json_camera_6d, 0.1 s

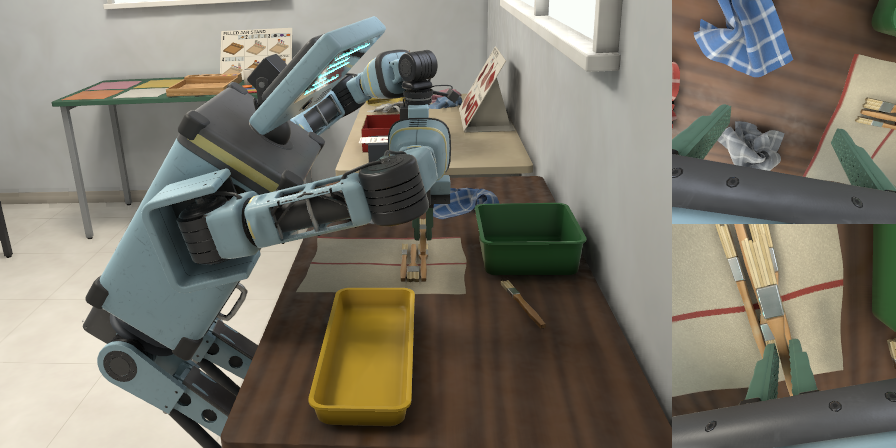R 182 20 1487, 6 93 36, 99 -1 -12, 13. L 205 -178 1751, 6 93 35, -12 36 -93, 110. Base. Camera 645, -6 -93 -35
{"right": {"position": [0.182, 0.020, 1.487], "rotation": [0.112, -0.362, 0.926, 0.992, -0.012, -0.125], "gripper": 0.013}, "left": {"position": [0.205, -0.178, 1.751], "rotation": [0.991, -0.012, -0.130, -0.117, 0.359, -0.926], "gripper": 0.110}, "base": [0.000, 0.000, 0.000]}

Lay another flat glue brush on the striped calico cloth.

{"right": {"position": [0.174, 0.029, 1.527], "rotation": [0.111, -0.365, 0.924, 0.992, -0.013, -0.124], "gripper": 0.009}, "left": {"position": [0.205, -0.178, 1.751], "rotation": [0.991, -0.013, -0.130, -0.117, 0.358, -0.926], "gripper": 0.110}, "base": [0.000, 0.000, 0.000]}
